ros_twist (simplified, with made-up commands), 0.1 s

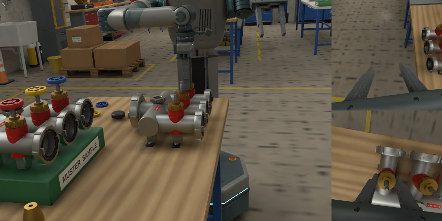R 641 -48 140, 0 0 -100, 99 -14 0, 48. L 584 278 312, 61 1 -79, 3 -100 0, 70. Base. Camera 1989 -27 513, -94 -8 -33, -6 100 -6

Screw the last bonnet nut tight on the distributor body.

right_twist: {linear: {x: 0.004, y: 0.000, z: -0.002}, angular: {x: -0.01, y: 0.00, z: -2.07}}
right_gripper: {position: 0.042}
left_twist: {linear: {x: 0.000, y: 0.000, z: 0.000}, angular: {x: 0.00, y: 0.00, z: 0.00}}
left_gripper: {position: 0.070}
cmd_vel: {linear: {x: 0.000, y: 0.000}, angular: {z: 0.00}}
